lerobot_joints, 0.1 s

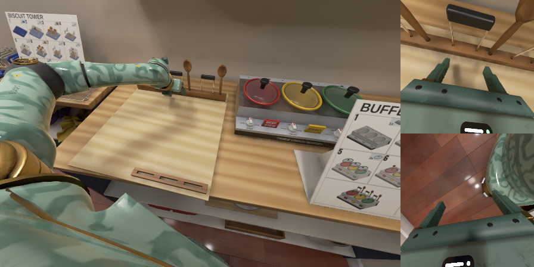R joints 30 32 -122 57 -135 22 -117, 83 -324 407, -26 0 -97, -1 100 0, 110. L joints 92 66 -95 96 66 -63 79, 617 442 907, 61 20 -76, 28 -96 -2, 78. Torso joints 277. Base. Head 30 50. Camera 158 39 1308, 56 32 -77, 50 -87 0
{"right_j1.pos": 29.6, "right_j2.pos": 32.2, "right_j3.pos": -121.6, "right_j4.pos": 56.5, "right_j5.pos": -135.4, "right_j6.pos": 22.3, "right_j7.pos": -117.4, "right_grip.pos": 100, "left_j1.pos": 91.6, "left_j2.pos": 66.4, "left_j3.pos": -95.4, "left_j4.pos": 95.7, "left_j5.pos": 66.0, "left_j6.pos": -63.1, "left_j7.pos": 78.7, "left_grip.pos": 71, "t1.pos": 277.5, "forward.pos": 0.0, "left.pos": 0.0, "turn_left.pos": 0.0, "pan.pos": 30.1, "tilt.pos": 50.0}

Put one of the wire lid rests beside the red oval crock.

{"right_j1.pos": 29.7, "right_j2.pos": 32.2, "right_j3.pos": -121.7, "right_j4.pos": 56.5, "right_j5.pos": -135.3, "right_j6.pos": 22.3, "right_j7.pos": -117.5, "right_grip.pos": 100, "left_j1.pos": 90.4, "left_j2.pos": 65.3, "left_j3.pos": -95.4, "left_j4.pos": 93.2, "left_j5.pos": 65.2, "left_j6.pos": -60.6, "left_j7.pos": 77.8, "left_grip.pos": 71, "t1.pos": 277.5, "forward.pos": -0.1, "left.pos": 0.1, "turn_left.pos": 0.0, "pan.pos": 30.0, "tilt.pos": 50.0}
